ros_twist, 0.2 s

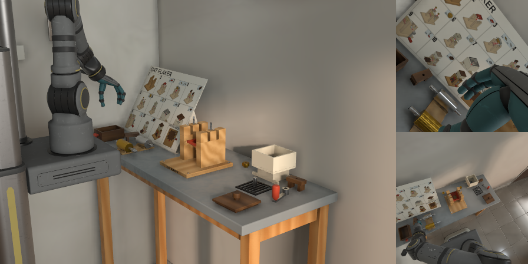R 314 262 187, 0 0 -100, 100 2 0, 52, tips 13 7 104, 17 72 105, 3 72 105. Base. Camera -457 -1447 610, 54 79 -28, 83 -56 -1

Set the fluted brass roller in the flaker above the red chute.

twist: {linear: {x: 0.005, y: -0.004, z: 0.000}, angular: {x: 0.00, y: 0.00, z: 0.00}}
gripper: {position: 0.052}
thumb: {thumb_x: 0.000, thumb_y: 0.000, thumb_z: 0.000}
index: {index_x: 0.000, index_y: 0.000, index_z: 0.000}
middle: {middle_x: 0.000, middle_y: 0.000, middle_z: 0.000}
cmd_vel: {linear: {x: 0.124, y: -0.134}, angular: {z: 0.01}}
